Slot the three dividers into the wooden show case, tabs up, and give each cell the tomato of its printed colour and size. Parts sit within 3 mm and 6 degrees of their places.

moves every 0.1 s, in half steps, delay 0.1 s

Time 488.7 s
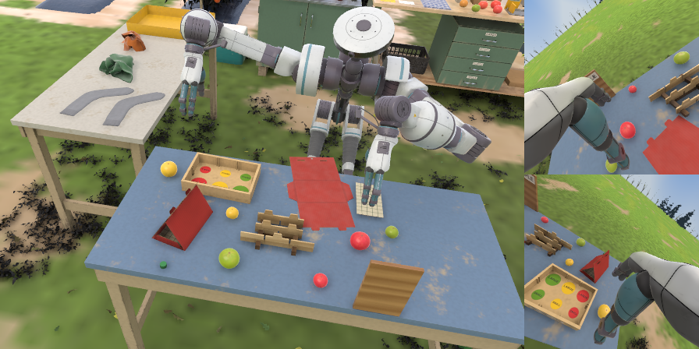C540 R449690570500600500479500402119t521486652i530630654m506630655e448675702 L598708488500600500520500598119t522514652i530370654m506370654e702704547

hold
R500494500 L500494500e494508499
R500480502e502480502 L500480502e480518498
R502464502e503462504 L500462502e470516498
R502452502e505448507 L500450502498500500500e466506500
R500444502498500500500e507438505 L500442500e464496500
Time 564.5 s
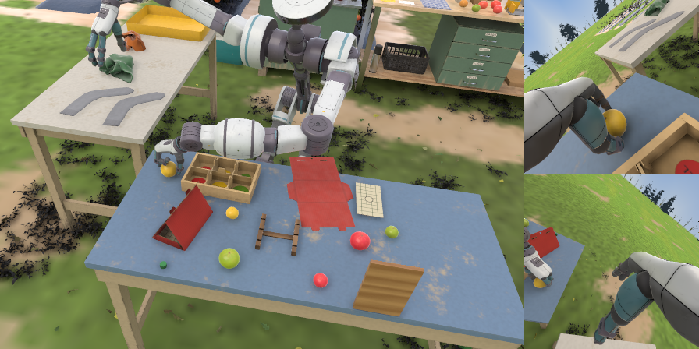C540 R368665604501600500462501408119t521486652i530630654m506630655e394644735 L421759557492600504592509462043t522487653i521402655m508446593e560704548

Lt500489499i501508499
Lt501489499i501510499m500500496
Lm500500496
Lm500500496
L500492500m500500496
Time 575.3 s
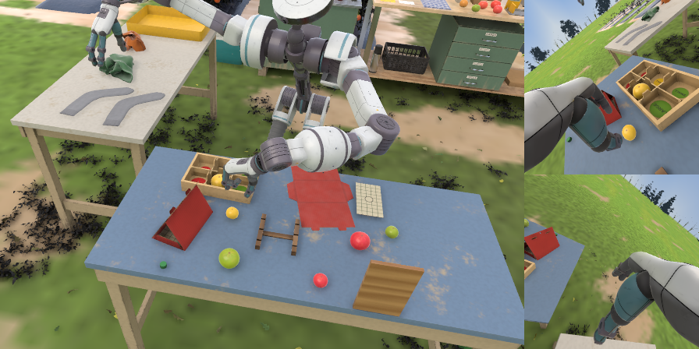C540 R368665604501600500462501408119t521486652i530630654m506630655e394644735 L493732496493600502595507471034t521479653i522405655m509445593e615694541

L488506416498462502500e480492496
L482508415498462502500e470492494
L479510411498462502500e462492495
L481522407498462500500e454496496
L485534406498464500500e450502498
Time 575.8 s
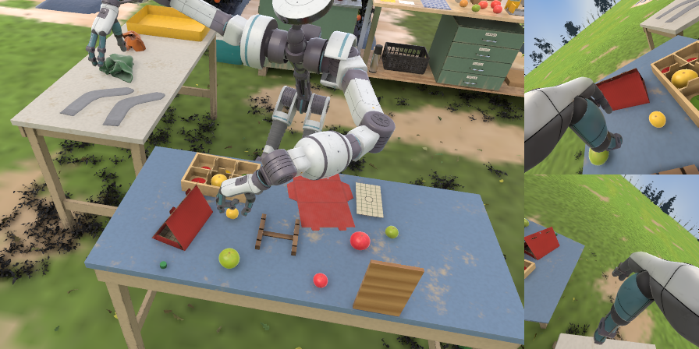C540 R368665604500600500462501408119t521486652i530630654m506630655e394644735 L490734475492600501600508502034t521479653i522405655m509445593e608692540

L491546410496468502500e454510498
L495552421496474502500
L501550440498482500500
L503540460498490500500
L502522480
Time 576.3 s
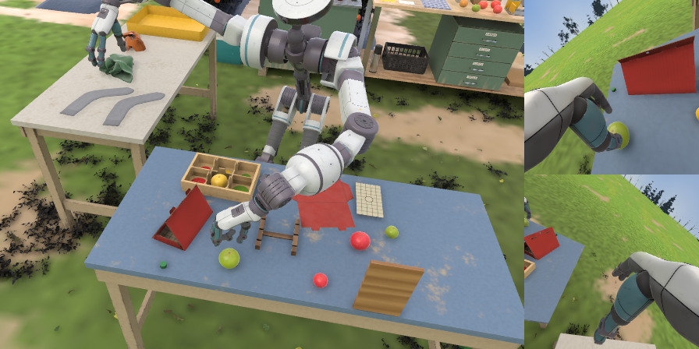C540 R368665604501600500462501408119t521486652i530630654m506630655e394644735 L489746452492600499595508529034t521479653i522405655m509445593e593696540

hold
L498500500
hold
hold
hold
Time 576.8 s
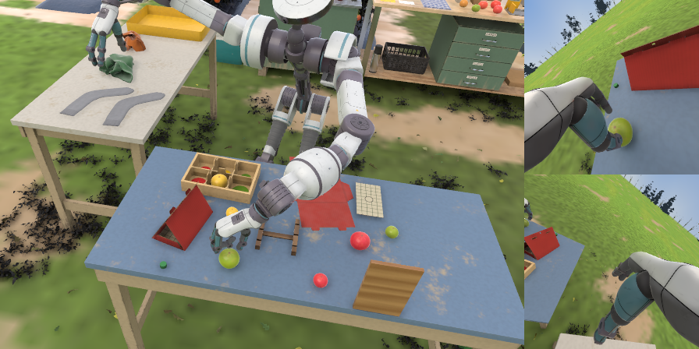C540 R368665604501600500462501408119t521486652i530630654m506630655e394644735 L489748451492600498595508530034t521479653i522405655m509445593e593696540

hold
hold
L502514498t500503500i500496500
L504528497500498500500t500507500i500493500
L504540497t500510500i500490500
L502542496t500511500i500490500
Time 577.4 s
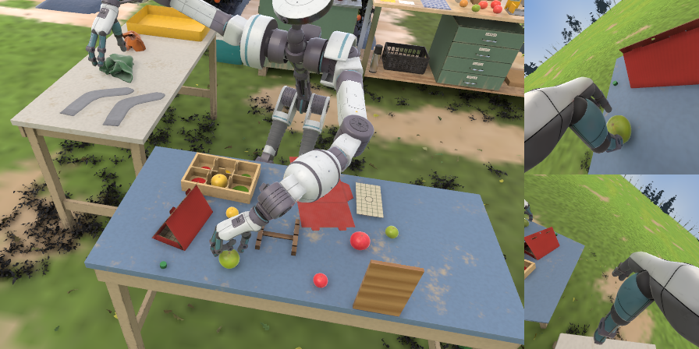C540 R368665604501600500462501408119t521486652i530630654m506630655e394644735 L489752450492600498595508530040t521483653i522400655m509445593e593698541

L500536498
L500526500t500504500
L500514500
hold
L500500500
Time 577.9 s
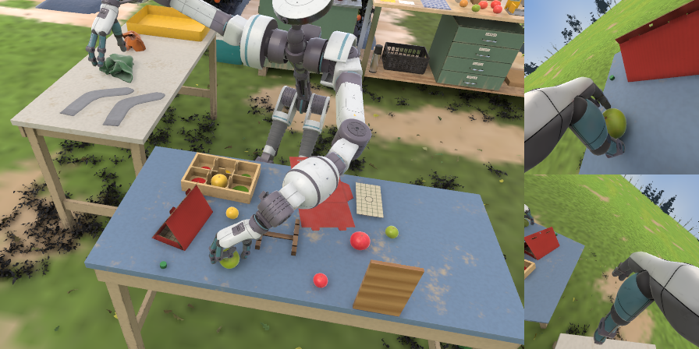C540 R368665604501600500462501408119t521486652i530630654m506630655e394644735 L489759450492600498595508530054t521492653i522392655m509445593e592702541

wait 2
Lt500495500i500503500
Lt500494500i500504500
Lt500494500i500504500
Lt501495500i500504500
Lt500496500i499504500
Lt500501500i500504500
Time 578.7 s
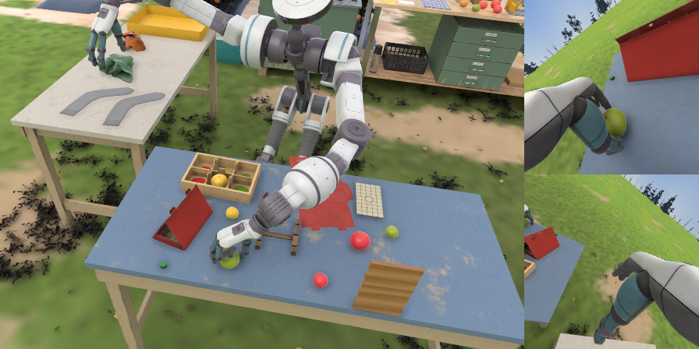C540 R368665604501600500462501408119t521486652i530630654m506630655e394644735 L490759450492600498595508530044t522486653i522397655m509445593e592702541

Li500504500
Li500505500
Li500505500
Lt500497500i500502500
Lt500492500i501504500m500500498
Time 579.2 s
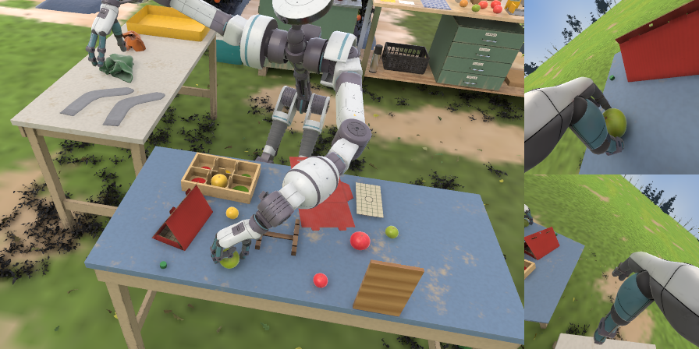C540 R368665604501600500462501408119t521486652i530630654m506630655e394644735 L489759450492600498595508530043t521487653i521402655m509445593e592702541

Lt500489500i501507499m500501496
Li501508499
Lt501489499i501510499m500500496
Li501510499m500500496
Lm500500496
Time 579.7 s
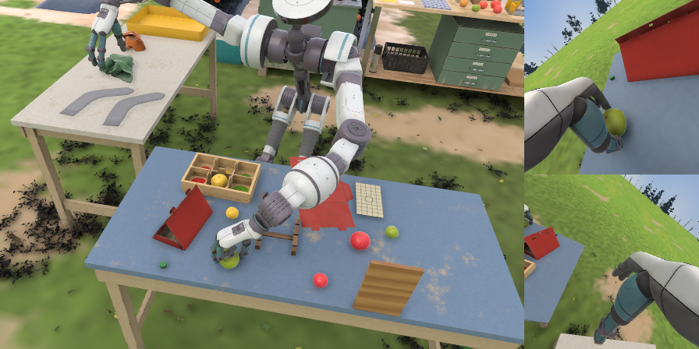C540 R368665604501600500462501408119t521486652i530630654m506630655e394644735 L490759450492600498595508530039t521483653i522403655m509446588e592702541

L500492500i501510499m500500496e506488501
L500476500
L500458500m500500496
L502450502
L503438512500504500500t500492499m500499497
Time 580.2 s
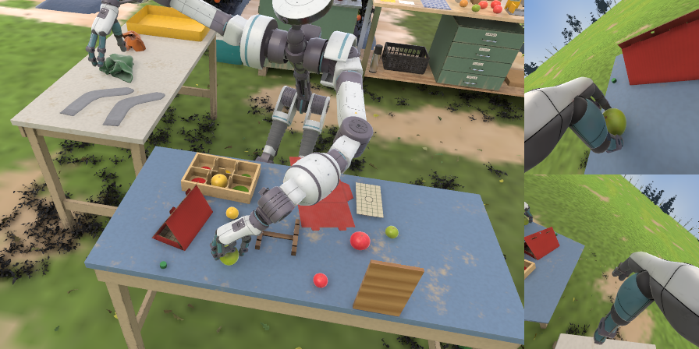C540 R368665604501600500462501408119t521486652i530630654m506630655e394644735 L489754450492600498595508530038t522483653i521404655m509446582e592699541

L503424529500510502500
L504430553500520502500e545474497
L505450575502530502500e550482500
L506472587502536502500
L506486585504538502500
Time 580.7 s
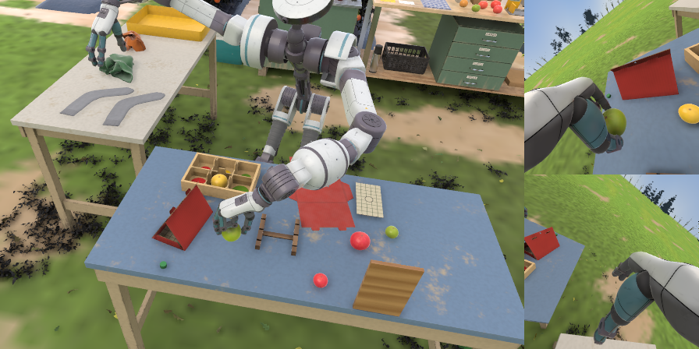C540 R368665604501600500462501408119t521486652i530630654m506630655e394644735 L491737465490600498599510510039t522483653i521404655m509445580e605693540

L505490579504538502500
L503492575504538502500
L503492571504538502500e510508501
L504492569504540502500e506506503
L504492569504540502500e500508502
